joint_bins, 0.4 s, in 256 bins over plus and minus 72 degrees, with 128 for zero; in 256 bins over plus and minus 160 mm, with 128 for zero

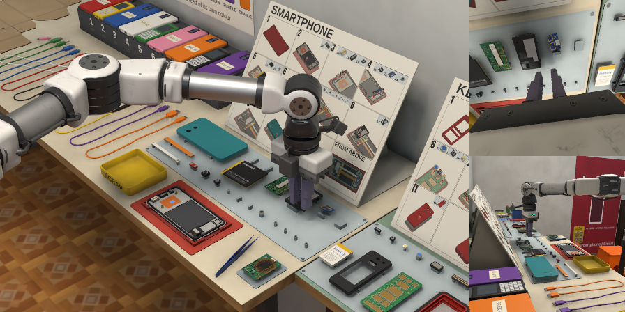R joints -8 90 96 72 88 85 127, 789 -291 46, -1 0 -100, -18 -98 0, 18. Torso joints 627. Camera -232 -897 949, 67 49 -56, 57 -82 -5

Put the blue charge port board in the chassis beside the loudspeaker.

146 126 127 96 127 129 140 41 128
